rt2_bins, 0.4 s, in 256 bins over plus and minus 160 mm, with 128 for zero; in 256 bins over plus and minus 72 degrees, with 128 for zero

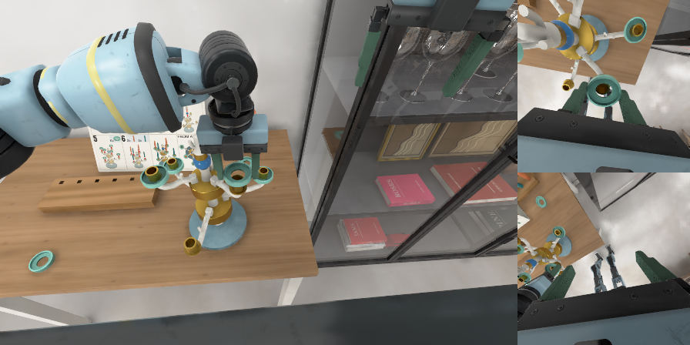R 430 -240 502, 0 -1 -100, -33 -94 1, 110. L 436 11 319, -1 0 -100, -5 -100 0, 57. Base. Camera 131 -6 667, 65 -5 -75, -8 -100 0

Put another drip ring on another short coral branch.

0 128 128 128 128 128 128 0 126 129 122 128 128 128 138 128 128 128
